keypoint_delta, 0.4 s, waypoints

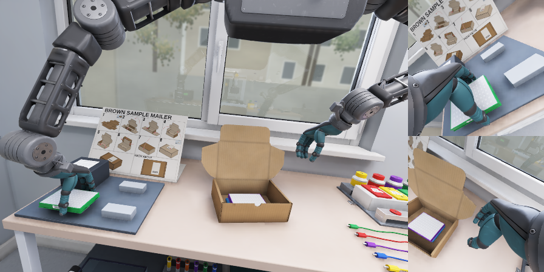R 384 207 603, -23 96 -18, -21 13 97, 40, tips 15 19 125, 21 74 126, 4 75 126, -13 75 122. L -349 365 481, -1 100 -1, -9 -1 -100, 96, tips 15 9 123, 21 -103 125, 4 -104 125, -12 -105 122. Base. Camera 1230, 2 27 96, 100 -9 0

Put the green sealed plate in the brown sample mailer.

R500500500501499496499501504t500500500i500500500m500500500r500500500 L500500500503500530497500470t500485502i500509501m501508500r500512500 B500500500
